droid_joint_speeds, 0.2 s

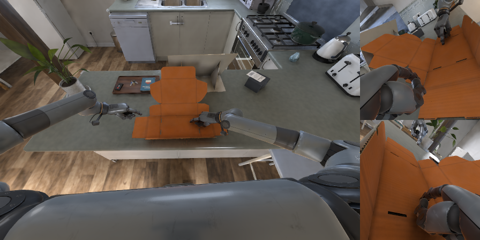R joints 21 64 -56 109 75 -22 -26, 492 -158 -2, 11 18 -98, 51 84 21, 0, tips 35 77 94, 30 110 120, 6 40 65, -13 37 59. L joints 37 73 -58 91 133 -42 -70, 532 264 55, 1 -25 -97, -44 87 -23, 0, tips 35 -77 95, 30 -110 121, 6 -40 65, -13 -37 59. Torso joints 809. Base. Head -4 57. Camera 117 -4 651, 54 -4 -84, -7 -100 0

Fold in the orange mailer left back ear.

[0.00, 0.00, 0.00, 0.01, -0.01, 0.00, 0.01, 1.00, 0.000, 0.000, 0.000, 0.000, 0.000, 0.000, 0.000, 0.000, 0.000, 0.000, 0.000, 0.000, 0.30, -0.86, 0.08, -1.20, -0.18, -0.44, -0.21, 1.00, 0.000, 0.000, 0.000, 0.000, 0.000, 0.000, 0.000, 0.000, 0.000, 0.000, 0.000, 0.000, 0.000, 0.000, 0.000, 0.00, 0.00, 0.00]
